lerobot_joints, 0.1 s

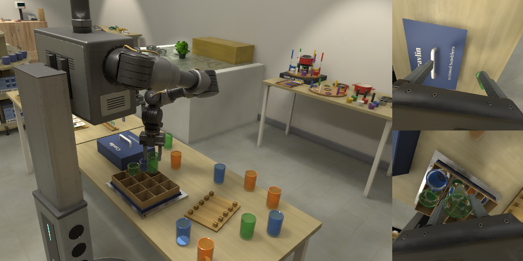R joints 75 1 -120 118 -69 -27 -14, 299 -64 942, 0 0 -100, 63 -78 0, 53. L joints 90 37 -123 108 -59 -9 -122, 460 282 995, 0 0 -100, 98 -18 0, 110. Torso joints 933. Base. Camera -519 -1025 1654, 69 59 -41, 67 -74 4
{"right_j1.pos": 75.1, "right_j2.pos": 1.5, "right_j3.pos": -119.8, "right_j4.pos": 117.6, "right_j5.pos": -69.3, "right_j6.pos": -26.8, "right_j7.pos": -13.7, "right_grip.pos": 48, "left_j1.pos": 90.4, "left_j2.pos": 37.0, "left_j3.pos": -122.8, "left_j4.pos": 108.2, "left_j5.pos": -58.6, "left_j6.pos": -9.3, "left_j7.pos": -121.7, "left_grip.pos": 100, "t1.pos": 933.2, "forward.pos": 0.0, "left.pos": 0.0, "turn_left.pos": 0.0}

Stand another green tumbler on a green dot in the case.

{"right_j1.pos": 74.7, "right_j2.pos": 1.6, "right_j3.pos": -120.0, "right_j4.pos": 117.1, "right_j5.pos": -69.0, "right_j6.pos": -27.1, "right_j7.pos": -14.4, "right_grip.pos": 43, "left_j1.pos": 90.4, "left_j2.pos": 37.0, "left_j3.pos": -122.8, "left_j4.pos": 108.2, "left_j5.pos": -58.6, "left_j6.pos": -9.3, "left_j7.pos": -121.7, "left_grip.pos": 100, "t1.pos": 933.1, "forward.pos": -0.1, "left.pos": 0.0, "turn_left.pos": 0.0}
